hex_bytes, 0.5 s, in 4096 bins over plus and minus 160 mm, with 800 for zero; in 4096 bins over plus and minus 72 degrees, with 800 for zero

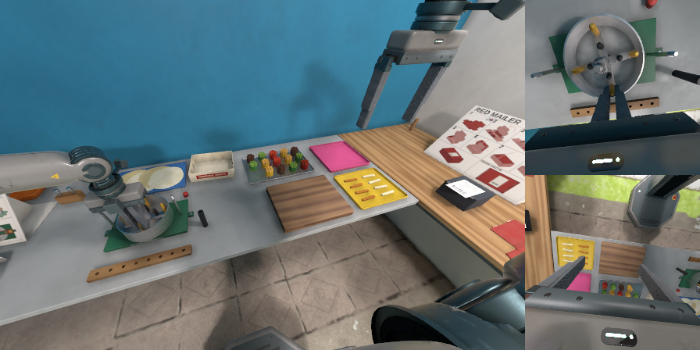R 301 180 407, 0 100 0, -96 0 -28, 128. L -407 515 326, 0 100 0, 96 0 28, 11. Base. Camera 599, 0 67 75, 100 0 0

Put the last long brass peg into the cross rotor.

8008008008008008000007FF80085B800800800FFF800800800
